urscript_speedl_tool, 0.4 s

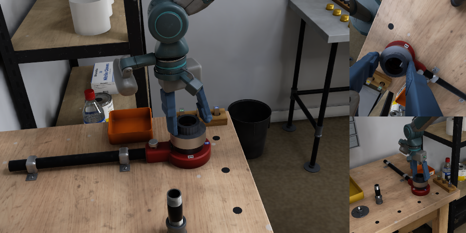R -24 503 713, 1 100 0, -93 1 -37, 65. Camera 594, -3 55 83, 100 5 0

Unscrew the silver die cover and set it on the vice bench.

speedl(in_tool([-0.057, -0.026, 0.000, 0.00, -0.01, 2.18]), a=5)
rq_move(72)
